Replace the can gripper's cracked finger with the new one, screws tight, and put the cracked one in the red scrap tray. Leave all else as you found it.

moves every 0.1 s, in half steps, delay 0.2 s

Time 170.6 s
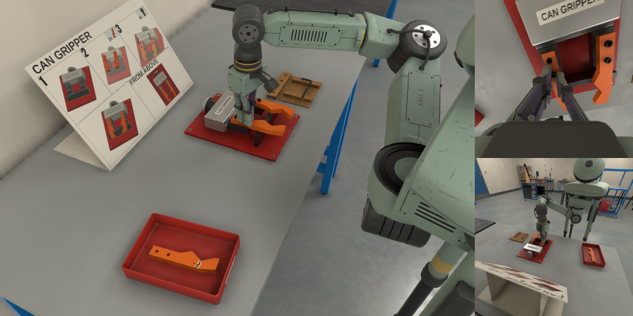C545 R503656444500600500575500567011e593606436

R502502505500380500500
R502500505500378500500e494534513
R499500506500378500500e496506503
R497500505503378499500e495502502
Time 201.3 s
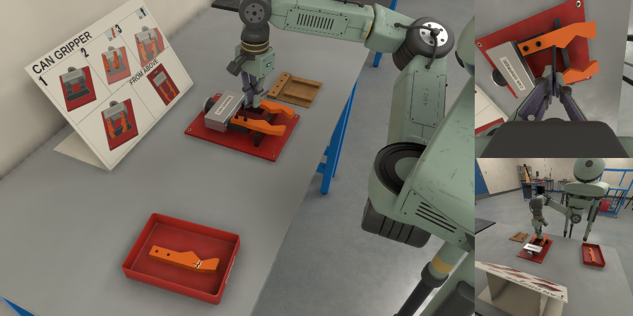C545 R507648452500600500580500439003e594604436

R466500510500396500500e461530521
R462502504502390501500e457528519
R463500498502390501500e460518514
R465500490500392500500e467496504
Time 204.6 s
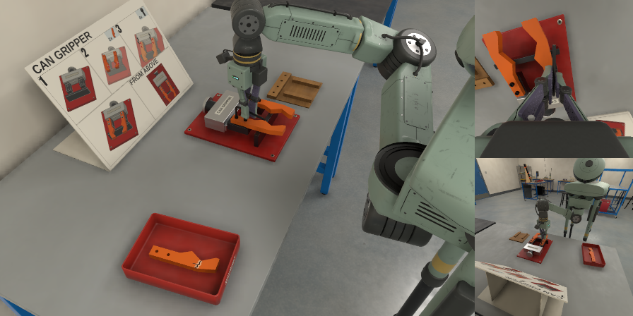C545 R503650442500600500437500422003e590612440

R497506496500518500500
R494506495501532498500
R490504493499540497500e494480495
R488500492500544500500e495476493
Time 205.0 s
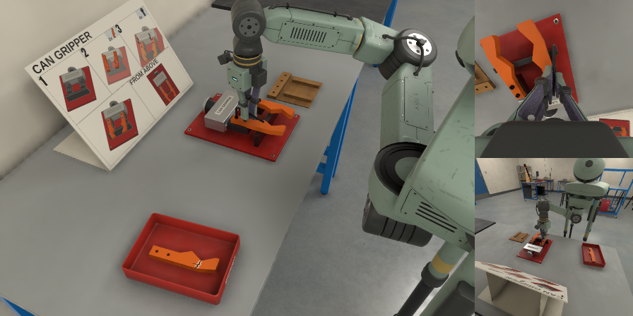C545 R502651441500600501425501434003e590612439

R488502492500546500500e496480494
R487502494500548500500e491482496
R487500496500548500500e492480494
R487500496499546502500e492480494
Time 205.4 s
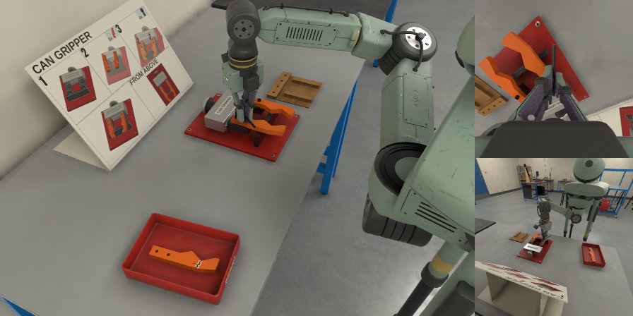C545 R499651440500600501407501462003e588607438

R486500498499548502500e492482494
R485500499500548500500e489482495
R487502500500546500500e488498501
R488502501502536501500e489516508
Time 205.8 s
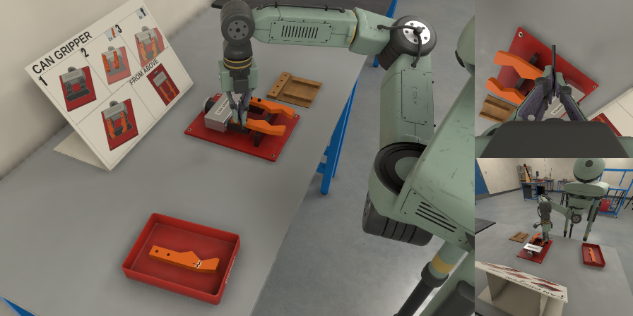C545 R497651439500600500400500492003e586603437

R493502501502524501500e494516508
R495500502499514502500
hold
hold
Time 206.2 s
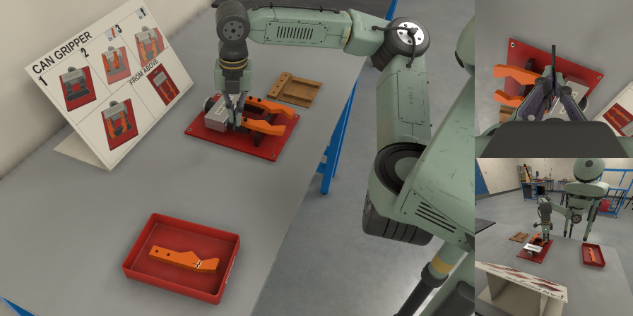C545 R495651439500600500400500510003e584605438

R496502503502508501500
R492502503502514501500
R487502505500532500500
R481502507500548500500
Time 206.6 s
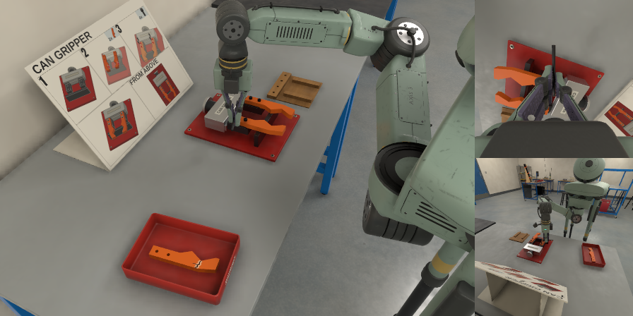C545 R495651439500600500401500515003e584605438

R480502510502560501500e483502503
R478502514501566503500e482504505
R479502516501568503500e485492499
R480502519501570503500e486500502
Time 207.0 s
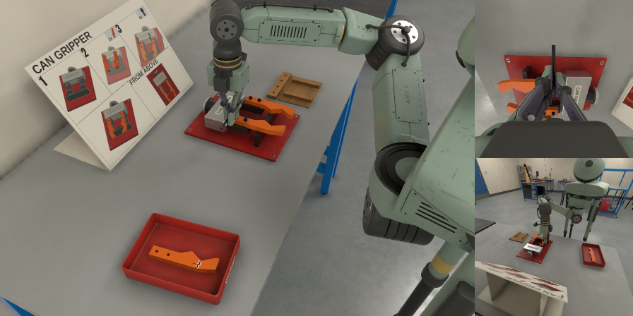C545 R491651440501600500414501552003e580604439

R482502523502568501500e486514506
R486502524502570501500e488504503
R487502527504570502500e494488495
R491502529504570502500e496486494
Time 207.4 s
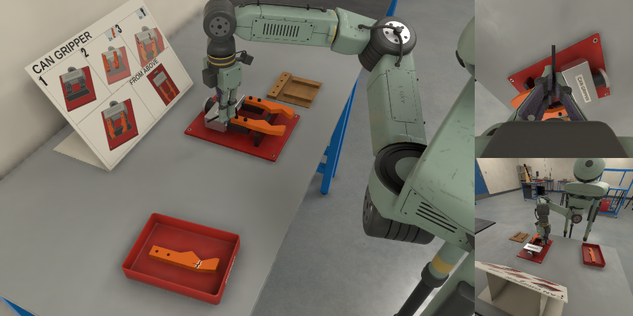C545 R488651443501600499448501585003e577605439

R494502531504572502500e496508503
R498502532502574501500e497510505
R501502534502576501500e501496498
R506502534502574501500e505484494
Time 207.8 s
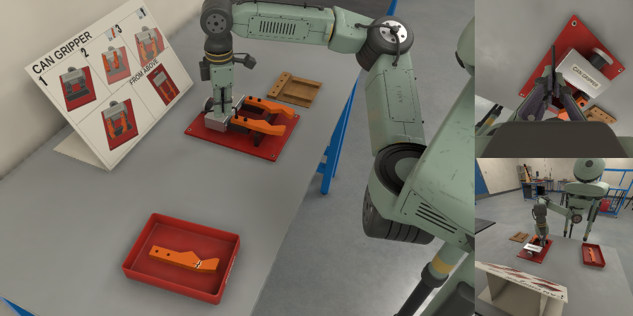C545 R487651447500600499493501600003e575605439

R509502533504570500500e509492495
R512502530504566500500e507510503
R512502526503552499500e506514505
R511502523503538499500
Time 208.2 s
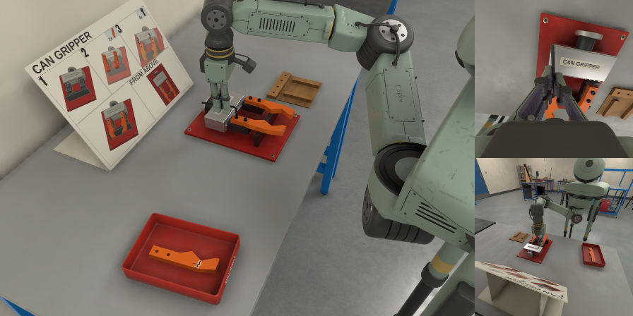C545 R487651451500600500536501593004e576605439

R511502519
R510502516503514499500
R510502516
hold
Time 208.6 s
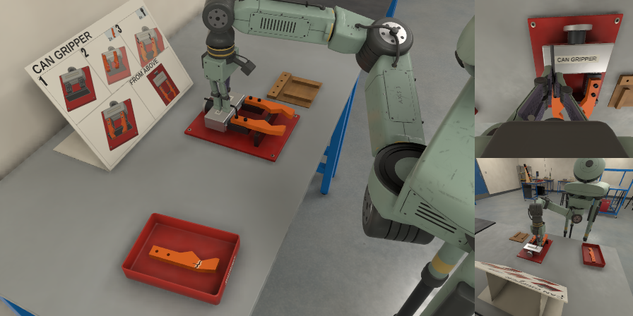C545 R488651452499600500547501588004e576605439

R510502516503512499500
R511502519503516499500
R513502519503522499500
R516502521501532498500
R518502522501540498500
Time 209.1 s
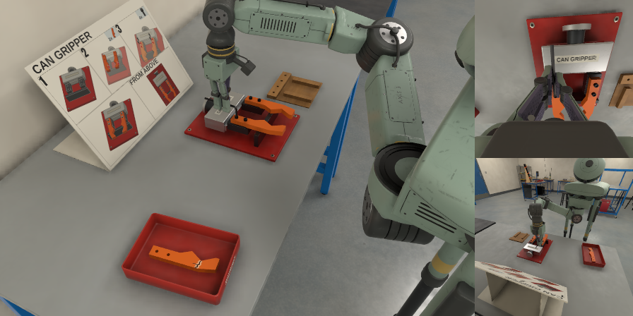C545 R488651452499600500551501586004e576605439

R518502522503536499500
R517502519504528497500
R516502517504520497500
hold
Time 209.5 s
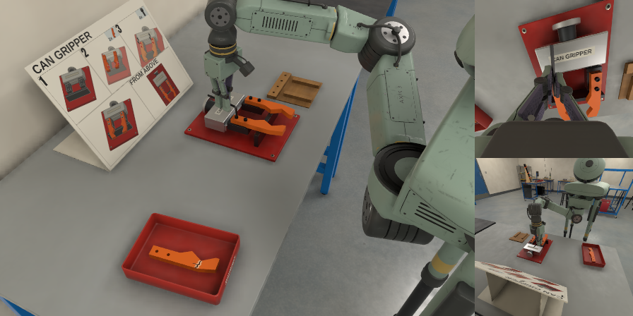C545 R489651453499600500565501576005e577605439

hold
R514502513501504498500e506492496
R511502510501496498500
R505502504502486496500
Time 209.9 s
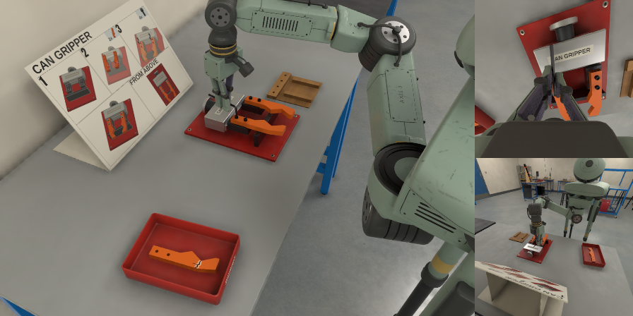C545 R489651454499600500565501576004e578604439

R501502498502476496500
R499502497501476498500
R499502497501478498510
R499502497
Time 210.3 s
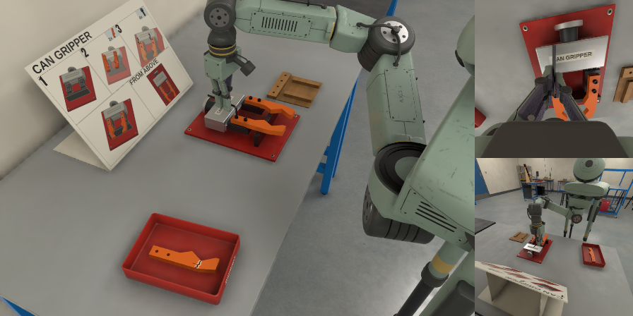C545 R488651453500600500554500584003e577605439

hold
R501500498500498500500
hold
R500500500494500504500
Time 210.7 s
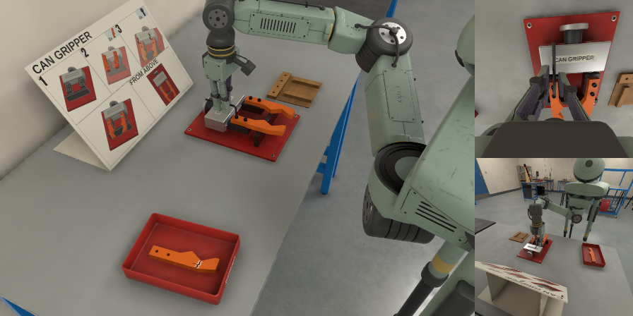C545 R488651453500600500549499587016e576606440

R499500502485502508500
R500502504469502514500e513534511
R498502504456502519500
R497502505445504522500
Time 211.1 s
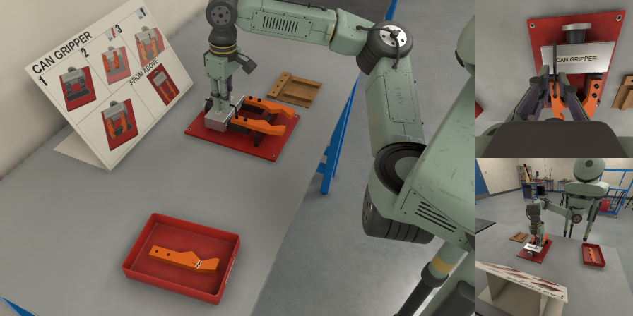C545 R488651453495599489549512586016e578610441

R497502505439504526500
R499502506433504528500e500584518
R499502506436504527500
R497500505442504523500
